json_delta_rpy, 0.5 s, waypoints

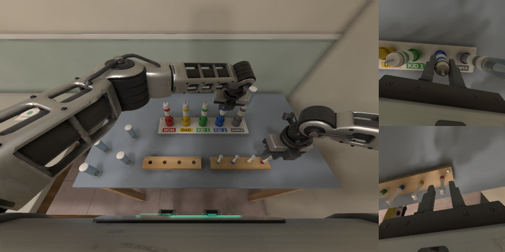R 294 -298 90, 0 0 -100, -1 -100 0, 31. L 497 -152 138, 35 -6 -94, -15 -99 0, 27. Base. Head 0 54. Camera 113 0 535, 58 0 -81, 0 -100 0

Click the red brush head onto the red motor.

{"right": {"position": {"x": -0.5, "y": -1.0, "z": -47.3}, "rotation": {"roll": 0.0, "pitch": -0.1, "yaw": 0.0}, "grip": 0.06}, "left": {"position": {"x": 8.5, "y": -1.0, "z": -7.3}, "rotation": {"roll": 0.5, "pitch": 2.8, "yaw": 0.0}, "grip": 0.16}, "base": {"forward": -0.1, "left": -0.1, "turn_left": 0.0}}
